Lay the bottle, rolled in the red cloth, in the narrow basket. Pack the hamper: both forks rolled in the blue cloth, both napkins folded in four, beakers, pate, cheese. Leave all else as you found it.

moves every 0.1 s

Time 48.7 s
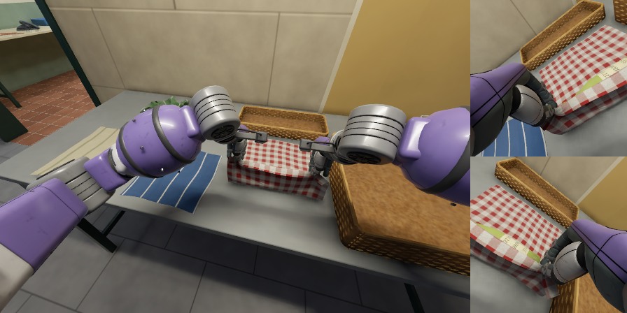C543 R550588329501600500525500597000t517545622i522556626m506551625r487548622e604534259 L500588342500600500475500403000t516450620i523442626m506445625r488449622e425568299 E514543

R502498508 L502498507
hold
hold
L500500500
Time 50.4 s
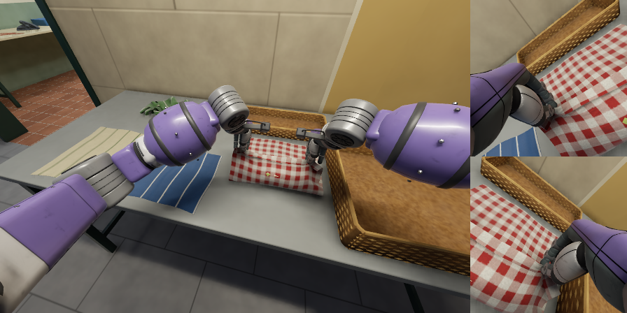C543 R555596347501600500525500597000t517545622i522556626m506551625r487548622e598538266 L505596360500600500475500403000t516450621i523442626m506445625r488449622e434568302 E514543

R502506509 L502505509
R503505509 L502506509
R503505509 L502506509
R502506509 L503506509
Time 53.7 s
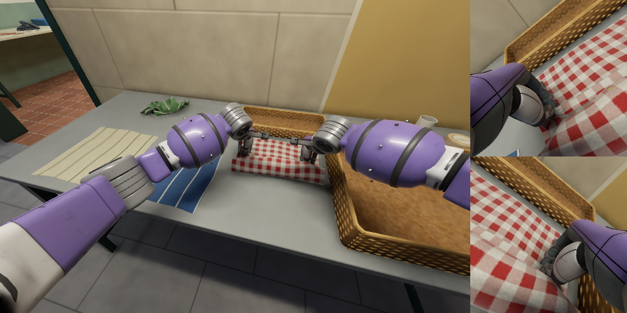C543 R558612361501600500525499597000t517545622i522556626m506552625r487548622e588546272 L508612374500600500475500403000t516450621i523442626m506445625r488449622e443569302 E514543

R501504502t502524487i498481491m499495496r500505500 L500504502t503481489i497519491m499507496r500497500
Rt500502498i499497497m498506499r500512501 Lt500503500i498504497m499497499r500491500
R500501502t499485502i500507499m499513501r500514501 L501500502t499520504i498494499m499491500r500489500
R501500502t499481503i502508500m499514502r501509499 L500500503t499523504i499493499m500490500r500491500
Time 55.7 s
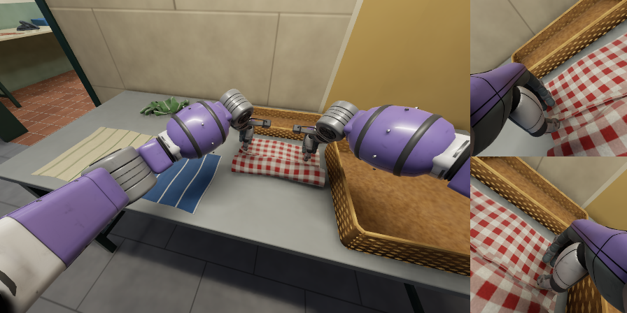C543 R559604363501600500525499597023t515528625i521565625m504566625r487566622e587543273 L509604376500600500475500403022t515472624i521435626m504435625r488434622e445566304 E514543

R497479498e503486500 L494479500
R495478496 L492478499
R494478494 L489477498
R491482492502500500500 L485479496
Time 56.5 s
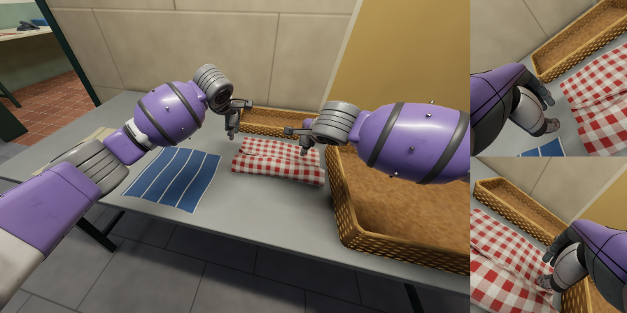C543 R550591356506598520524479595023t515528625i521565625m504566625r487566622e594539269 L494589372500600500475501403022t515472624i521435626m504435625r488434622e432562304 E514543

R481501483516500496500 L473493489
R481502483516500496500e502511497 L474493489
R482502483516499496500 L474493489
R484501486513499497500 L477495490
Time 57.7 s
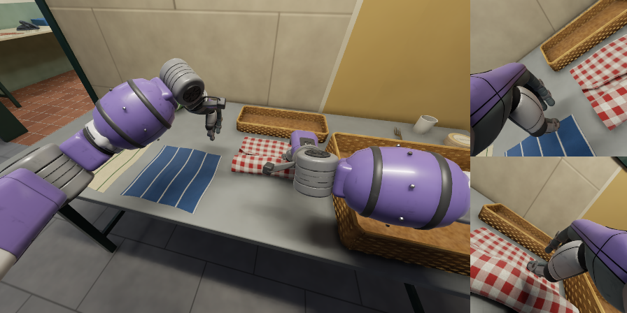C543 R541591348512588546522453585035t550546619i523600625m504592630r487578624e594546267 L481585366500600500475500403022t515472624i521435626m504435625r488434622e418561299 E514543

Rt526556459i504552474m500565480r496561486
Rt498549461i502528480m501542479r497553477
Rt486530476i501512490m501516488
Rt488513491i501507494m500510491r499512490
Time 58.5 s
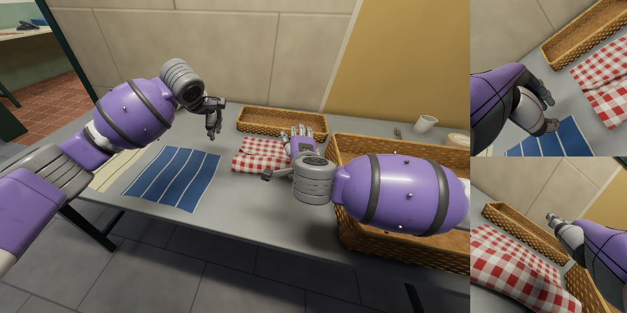C543 R540596345512588546522453585028t555604575i527641600m504653602r482645598e594547267 L481585366500600500475500403022t515472624i521435626m504435625r488434622e418561299 E514543

R494528480i500499500e498515497
R494526481i500503496
R494524482
R495523484
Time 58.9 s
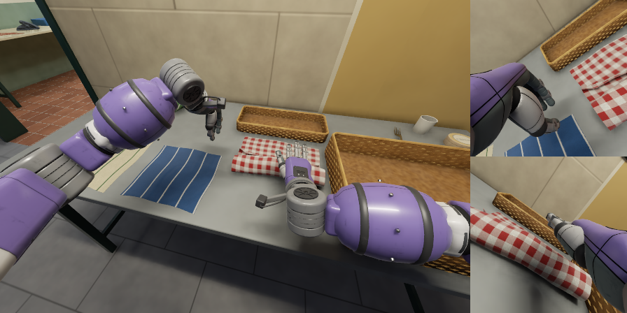C543 R537605338512588546522453585028t555604575i526640602m504653602r482645598e594554265 L481585366500600500475500403022t515472624i521435626m504435625r488434622e418561299 E514543

R496519490
R498516494
R499512497e497504500
R500510498e497502501
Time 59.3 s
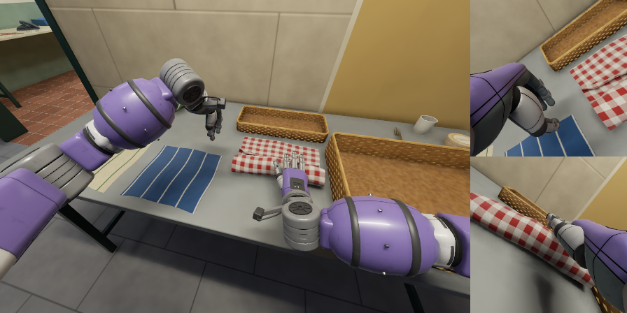C543 R536613335512588546522453585028t555604575i526640601m504653602r482645598e592559264 L481585366500600500475500403022t515472624i521435626m504435625r488434622e418561300 E514543

R500507500
R500507500
R500505500
R500504500
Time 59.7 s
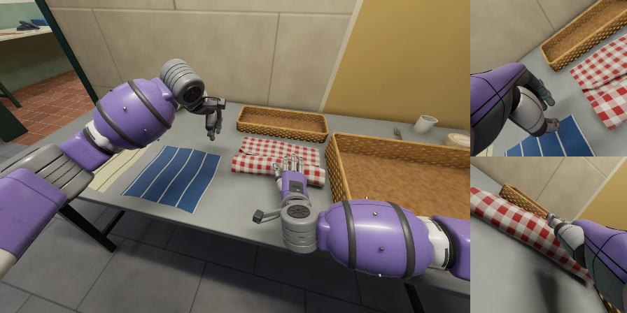C543 R536615335512588546522453585028t555604575i526640601m504653602r482645598e592560264 L481585366500600500475500403022t515472624i521435626m504435625r488434622e418561299 E514543

hold
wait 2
R500501500
R500503500
R500504500
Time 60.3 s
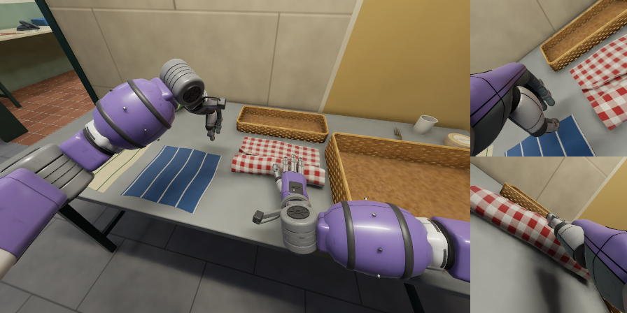C543 R536616335512588546522453585028t555604575i526640601m504653602r482645598e592560264 L481585366500600500475500403022t515472624i521435626m504435625r488434622e418561299 E514543

R500504500
R501503503i500499500
R502502507i500500499
R503501509i501500499
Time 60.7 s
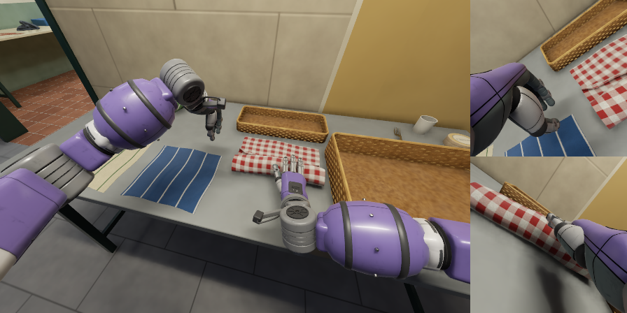C543 R537617336512588546522452585029t555604575i526641600m504653602r482645598e591561264 L481585366500600500475500403022t515472624i521435626m504435625r488434622e418561300 E514543

R502501509i501504494
R502501510i501501497
R502501510i501504493e497496504
R503500509i501501496
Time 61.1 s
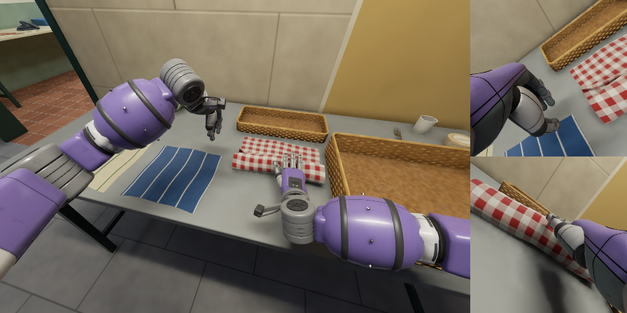C543 R538618340512588546522453585029t555604575i526642599m504653602r482645598e590560265 L481585366500600500475500403022t515472624i521435626m504435625r488434622e418561300 E514543

R503501508i501502494
R503500509i500501498
R502500509i500500501
Ri499498504
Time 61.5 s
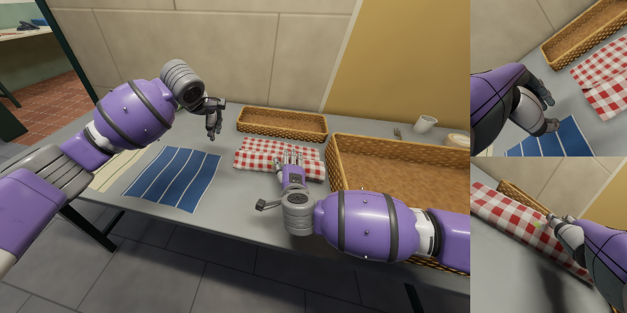C543 R539618343512588546522453585030t555604575i527645594m504653602r482645598e590560266 L481585366500600500475500403022t515472624i521435626m504435625r488434622e418561299 E514543

R500499502i500499502
hold
R500500500
hold
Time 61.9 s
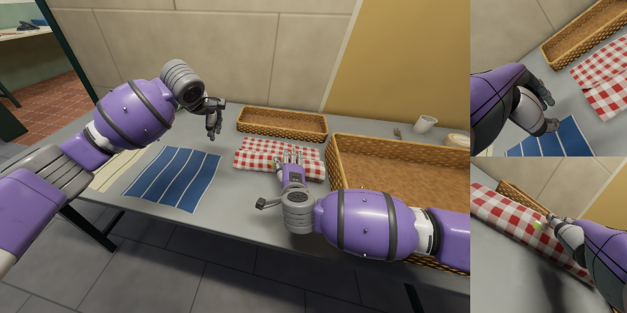C543 R539618344512588546522453585030t555604575i527644597m504653602r482645598e590560266 L481585366500600500475500403022t515472624i521435626m504435625r488434622e418561299 E514543

hold
R501500505
R503500510
R503499513
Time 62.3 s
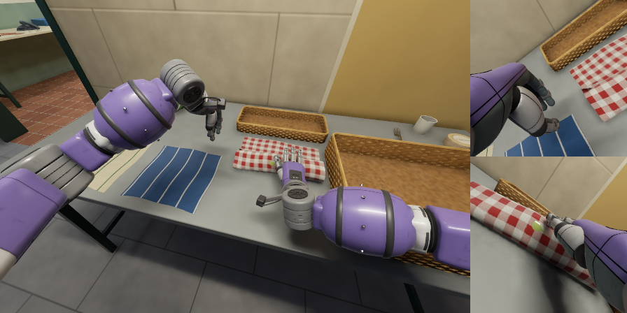C543 R540618347512588546522453585030t555604575i527644597m504653602r482645598e589560266 L481585366500600500475500403022t515472624i521435626m504435625r488434622e418561299 E514543

R503499513e497496505
R504500512e496496506
R504500512
R503500512
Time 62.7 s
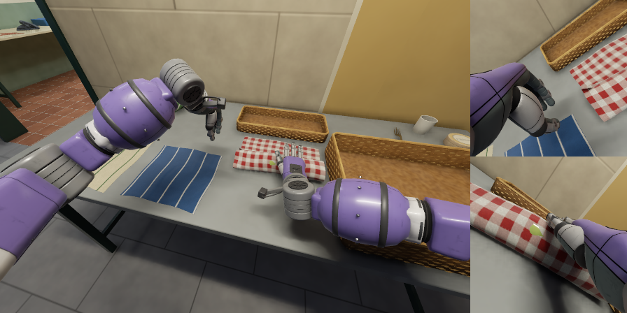C543 R541617352512588546522453585030t555604575i527644597m504653602r482645598e588558268 L481585366500600500475500403022t515472624i521435626m504435625r488434622e418561299 E514543

R503499512
R503500513
R503500512
R503500512
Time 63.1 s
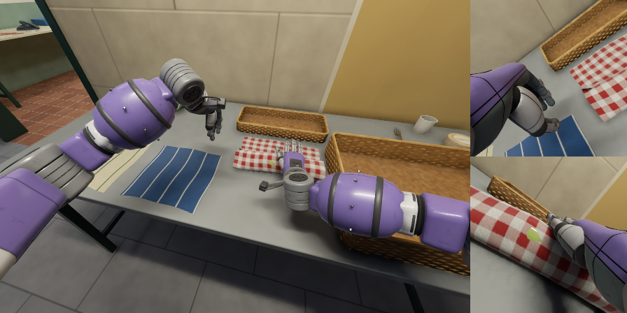C543 R542618358512588545522453586030t555604575i527644597m504653602r482645598e586558270 L481585366500600500475500403022t515472624i521435626m504435625r488434622e418561299 E514543

R503499512
R503499512
R503499513e494496505
R503500513
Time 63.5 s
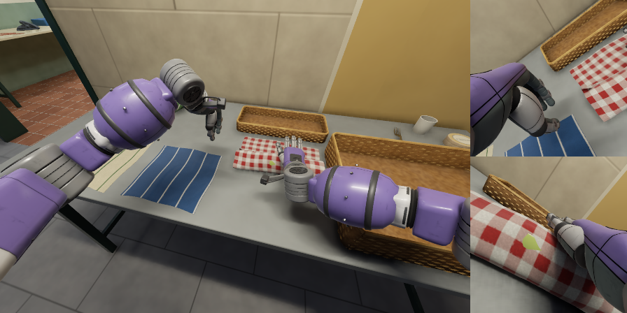C543 R544617363512588546522453585030t555604575i527644597m504653602r482645598e584558271 L481585366500600500475500403022t515472624i521435626m504435625r488434622e418561300 E514543

R503500512
R502501506
hold
hold
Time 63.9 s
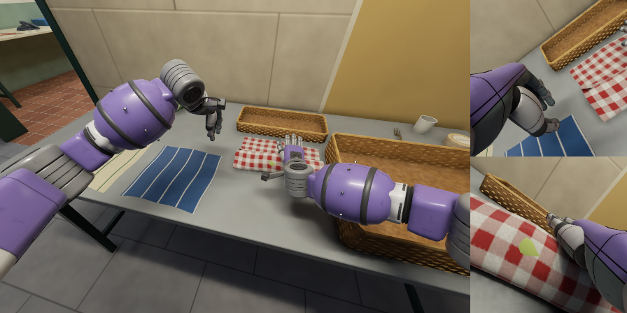C543 R544618366512588546522453586030t555604575i527644597m504653602r482645598e582558272 L481585366500600500475500403022t515472624i521435626m504435625r488434622e418561299 E514543

R499496493
R498492485
R496493476
R493498469e512499492
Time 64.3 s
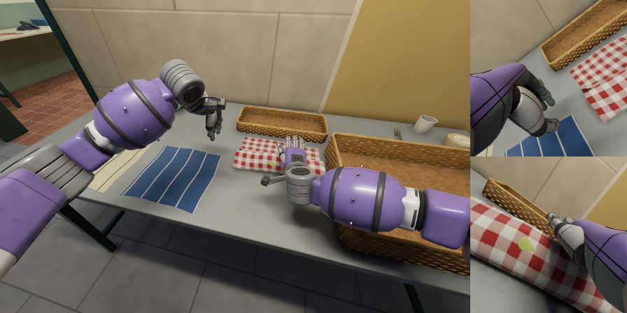C543 R543615358512588546522453585030t555604575i527644597m504653602r482645598e586557270 L481585366500600500475500403022t515472624i521435626m504435625r488434622e418561299 E514543

R491501466e510500493
R491500467e509502492
R491501466e508504492
R492501468
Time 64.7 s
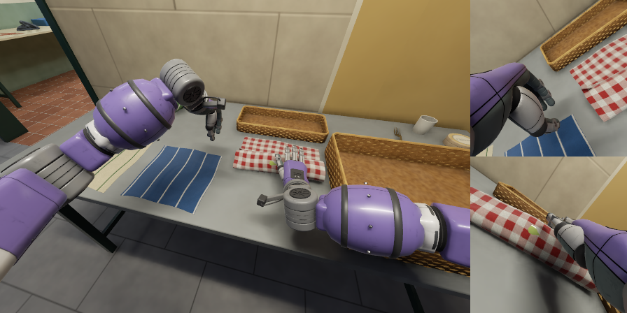C543 R539615343512588546522453585030t555604575i527644597m504653602r482645598e590558266 L481585366500600500475500403022t515472624i521435626m504435625r488434622e418561299 E514543

R495503480
R498505492
R499505497
R499505498
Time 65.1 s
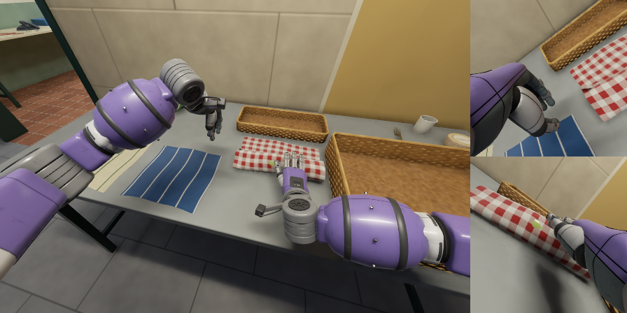C543 R538617339512588546522453585030t555604575i527644597m504653602r482645598e591560265 L481585366500600500475500403022t515472624i521435626m504435625r488434622e418561299 E514543

R499505498
R500505499
R501504503
R502502508
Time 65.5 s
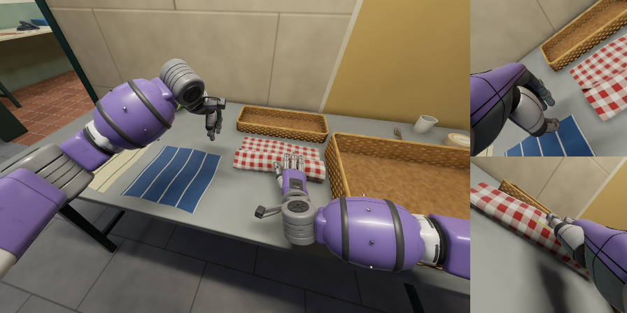C543 R538618340512588546522453585030t555604575i527644596m504653602r482646597e591561265 L481585366500600500475500403022t515472624i521435626m504435625r488434622e418561300 E514543

R503501511
R503501512e497496505
R503501512i499499501
R503501512
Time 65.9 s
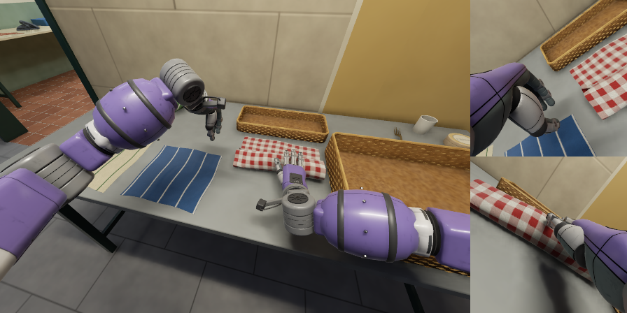C543 R540619345512588546522453585030t555604575i527643597m504653602r482645597e590560266 L481585366500600500475500403022t515472624i521435626m504435625r488434622e418561299 E514543

R503500512
R503500512
R503500512t499501500
R503501512
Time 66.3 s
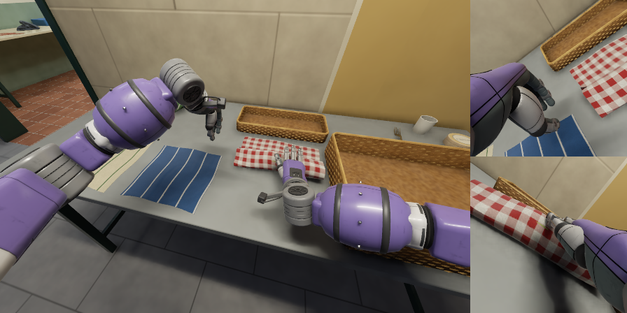C543 R541619350511588546522453585029t555604574i526643597m504653602r482645597e588559267 L481585366500600500475500403022t515472624i521435626m504435625r488434622e418561300 E514543

R504501512t499500500
R503502511t500499501
R503503511e495497505
R503503511t500499502
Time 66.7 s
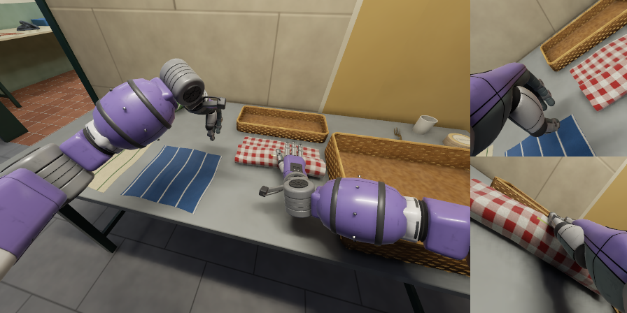C543 R542618354511588547522452585028t554605572i526643597m504653602r482645597e587559269 L481585366500600500475500403022t515472624i521435626m504435625r488434622e418561300 E514543

R503504511t499499503
R503504511t500499503
R503504511t502498504
R503504510t503497504
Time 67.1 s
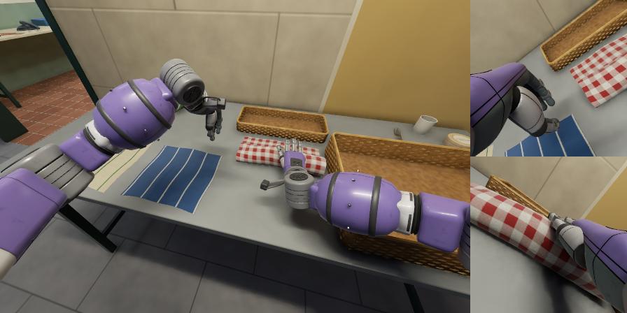C543 R543618360511588547522452585028t554605573i526643597m504653602r482645597e585559270 L481585366500600500475500403022t515472624i521435626m504435625r488434622e418561300 E514543

hold
R501505502t503497504
Rt503497503
Rt501498503
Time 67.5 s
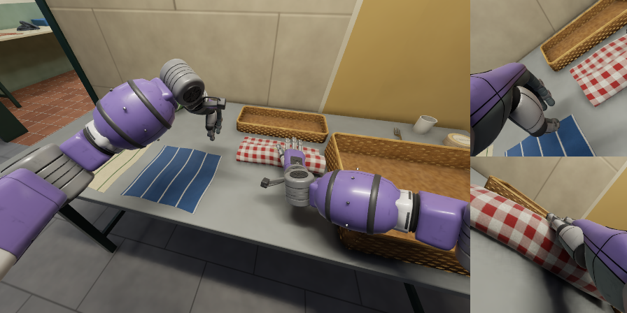C543 R544618361511588547522452585030t556604575i526643597m504653602r482645597e585559271 L481585366500600500475500403022t515472624i521435626m504435625r488434622e418561300 E514543

Rt500498503
hold
Rt503497503
Rt503497502
hold
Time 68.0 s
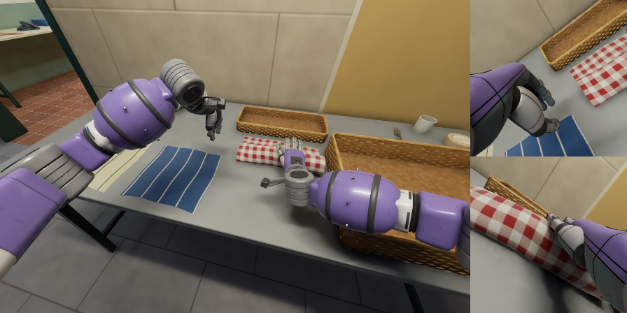C543 R544618361511588547522452585030t555604575i526643597m504653602r482645597e585559271 L481585366500600500475500403022t515472624i521435626m504435625r488434622e418561300 E514543

hold
Rt502498502
Rt504497502
Rt504497502
R501506504t504497502
